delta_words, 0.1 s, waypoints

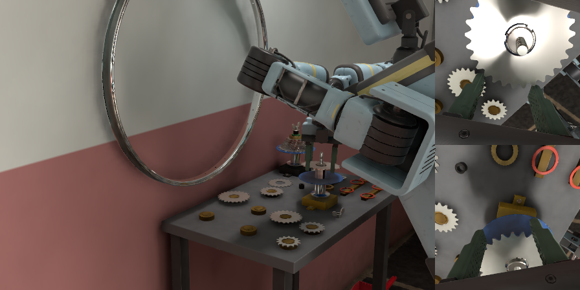R 305 500 1667, -7 99 -15, 97 4 -23, 57. L 279 489 1553, -5 100 -6, 97 4 -23, 57. Base. Camera 620, 0 26 97, 100 1 0

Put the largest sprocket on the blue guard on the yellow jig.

R left 2 near 8 tipright 1 close 1 L left 1 down 3 away 4 tipaway 3 tipright 1 close 1 B500500500
